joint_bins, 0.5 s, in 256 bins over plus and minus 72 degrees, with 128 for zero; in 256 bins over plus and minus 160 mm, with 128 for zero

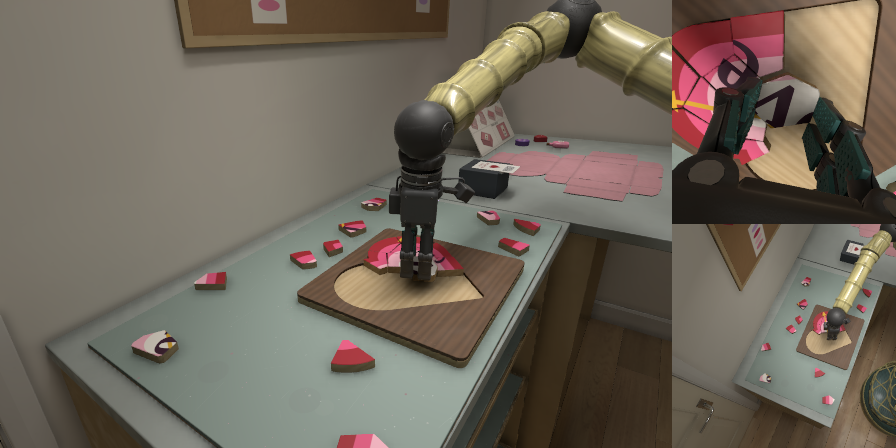R joints 120 35 64 119 105 77 -119, 621 -74 63, 4 -9 -100, -27 96 -9, 55. Torso joints 521. Camera 409 546 417, 47 -78 -40, -86 -50 -4

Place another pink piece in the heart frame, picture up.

127 128 127 128 127 127 128 103 128
